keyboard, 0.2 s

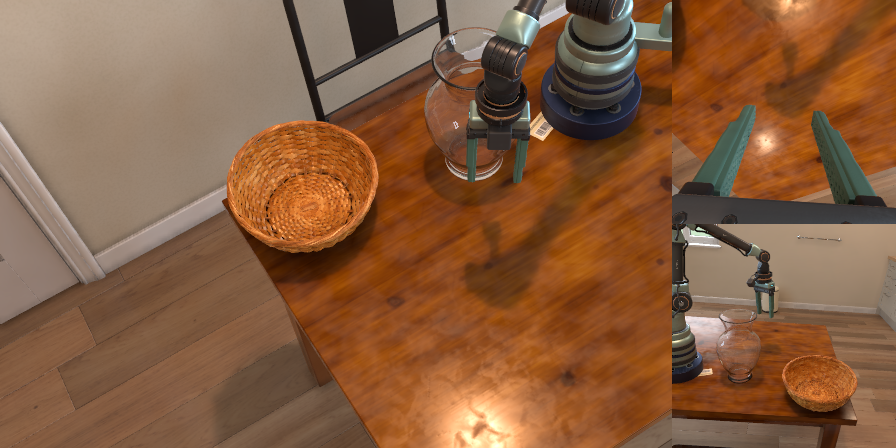R 96 1095 797, -4 100 -6, 100 4 -9, 56. Camera 1306, -11 83 55, 99 13 0

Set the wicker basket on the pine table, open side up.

> a46 f5 w10 k1 q5 j2
